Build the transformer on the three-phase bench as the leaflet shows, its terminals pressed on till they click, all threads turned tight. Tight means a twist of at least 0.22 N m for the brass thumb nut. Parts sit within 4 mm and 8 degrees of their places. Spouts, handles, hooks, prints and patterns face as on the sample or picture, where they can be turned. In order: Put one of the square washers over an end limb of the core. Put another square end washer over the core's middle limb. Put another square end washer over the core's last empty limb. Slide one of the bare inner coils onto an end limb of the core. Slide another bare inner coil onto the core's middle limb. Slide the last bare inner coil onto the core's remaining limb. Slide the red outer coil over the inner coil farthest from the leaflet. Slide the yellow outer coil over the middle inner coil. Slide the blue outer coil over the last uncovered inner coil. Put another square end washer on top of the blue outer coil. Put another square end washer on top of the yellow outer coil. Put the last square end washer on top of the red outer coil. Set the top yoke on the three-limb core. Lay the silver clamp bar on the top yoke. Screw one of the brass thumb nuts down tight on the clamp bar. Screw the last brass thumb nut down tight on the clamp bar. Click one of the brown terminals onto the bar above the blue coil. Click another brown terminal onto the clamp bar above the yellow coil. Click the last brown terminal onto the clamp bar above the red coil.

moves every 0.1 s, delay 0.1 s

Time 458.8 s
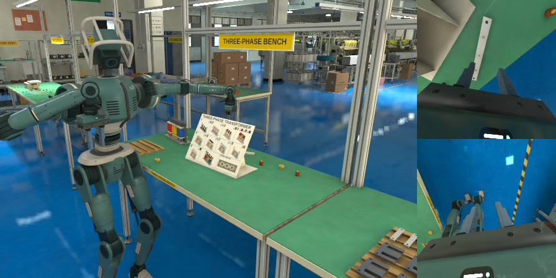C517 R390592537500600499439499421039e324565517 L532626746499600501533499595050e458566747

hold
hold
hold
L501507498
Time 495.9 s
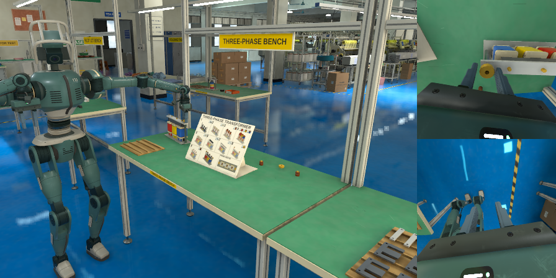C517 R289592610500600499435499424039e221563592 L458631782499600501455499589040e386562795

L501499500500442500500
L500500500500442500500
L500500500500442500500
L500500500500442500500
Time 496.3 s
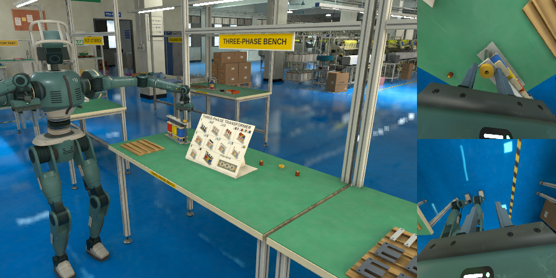C517 R289592610500600499435499424039e221563592 L458631782499600500404499527040e386561795

L500500500500442500500
L500500500500442500500
L500500500500442500500
Re500500499 L500500500500442501500e501497498
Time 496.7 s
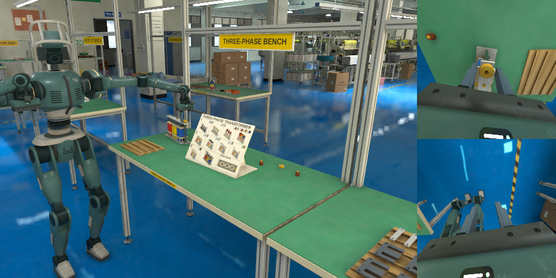C517 R289592610500600499435499424039e221563592 L458631782500600501416500446040e386561795

L500501500500454501460
L500501499500476500500
hold
hold
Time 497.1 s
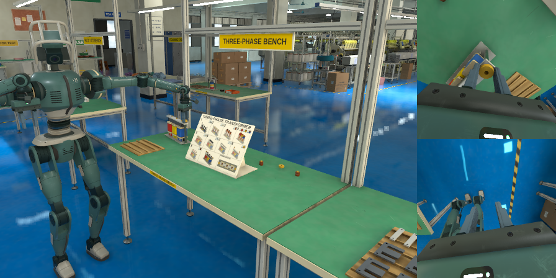C517 R289592610500600499435499424039e221563592 L458631782499600501454500411031e386561795

hold
hold
L499501500500524500500
L499501500500547500500
L499501500500558500500
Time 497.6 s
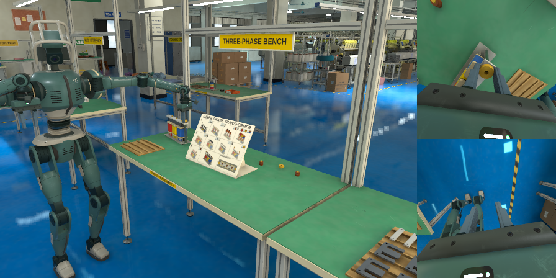C517 R289592610500600499435499424039e221563592 L458631782499600501437500423031e386561795

L499501500500559500500
L500501500500559500500
L500501500500558500500
L500501500500558500500
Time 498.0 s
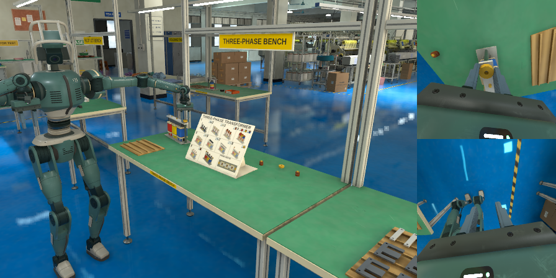C517 R289592610500600499435499424039e221563592 L458631782499600501400499496031e386561795

L500501500500558500500e500498500
Re502502500 L500501500500559500500
L500501500500558500500
L501500500500558500500
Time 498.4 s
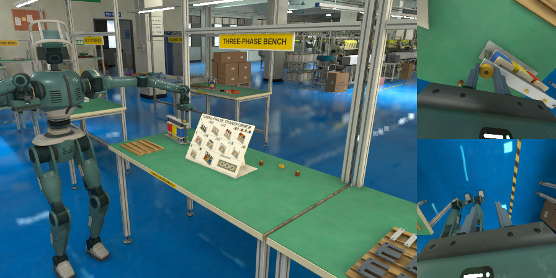C517 R289592610500600499435499424039e221563592 L458631782499600501430499571031e386561795

L501500500500558500500e501498500
L501500500500558500500
L501500500500558500500
L501500499500559500500
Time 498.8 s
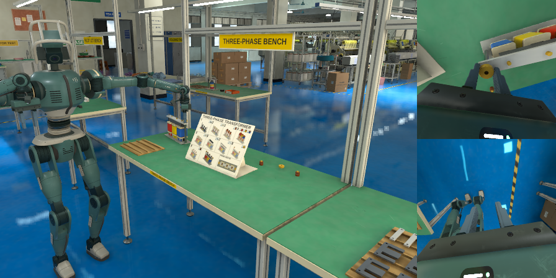C517 R289592610500600499435499424039e221563592 L457631782499600501505499600031e386561795

L501500499500558500500
L501500499500558500500
L501500499500558500500
L501500499500558500500
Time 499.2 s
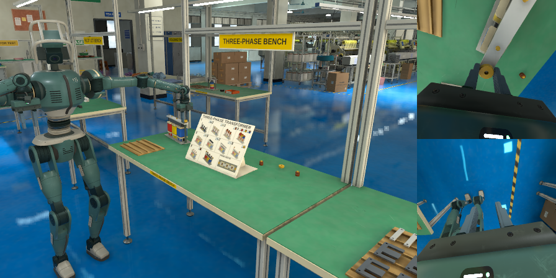C517 R289592610500600499435499424039e221563592 L458631782499600501578500563031e386562795

Re500500499 L500500499500558500500e501497499
L500500499500558500500
L500500498500559500500
L500500498500559500500
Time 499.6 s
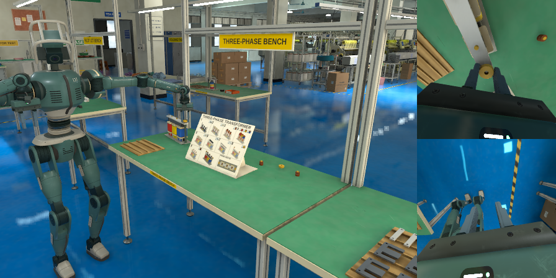C517 R289592610500600499435499424039e221563592 L458631782499600501599501486031e386561795

L500500498500558500500
L500500499500558500500
L499500499500558501500
L499500499500558500500
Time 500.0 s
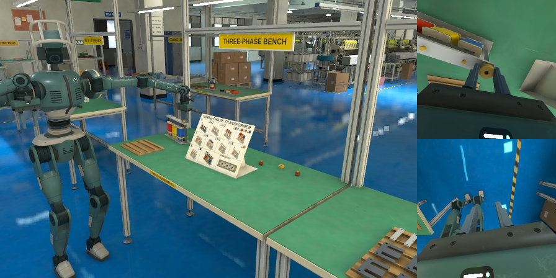C517 R289592610500600499435499424039e221563592 L458631782500600501555501417031e386562795

L499500499500555500500
L499500499500535501500
L499500499500514501500
hold
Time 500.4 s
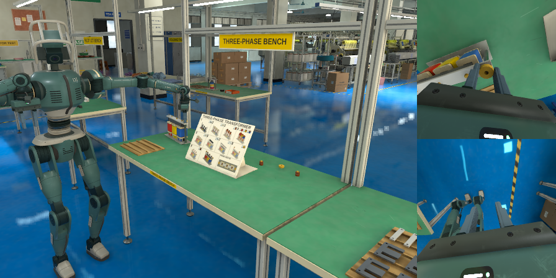C517 R289592610500600499435499424039e221563592 L458631782499600501497501400031e386562795

hold
L499500499500499500510
L499500499500499500509
hold
